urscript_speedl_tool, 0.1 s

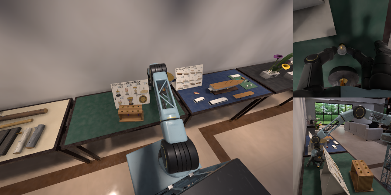R 47 920 979, 0 100 0, 2 0 100, 25, tips 0 -26 175, 30 103 173, 0 22 177, -30 99 175. Base. Head -22 48. Camera 964, 0 74 67, 100 0 0

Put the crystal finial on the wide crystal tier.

speedl(in_tool([-0.009, 0.002, -0.006, 0.00, 0.00, 0.00]), a=5)
rq_move(238)
set_thumb([0.000, 0.000, 0.000])
set_index([0.000, 0.000, 0.000])
set_middle([0.000, 0.000, 0.000])
set_ring([0.000, 0.000, 0.000])
set_base([0.000, 0.000, 0.00])
set_head([0.00, 0.00])
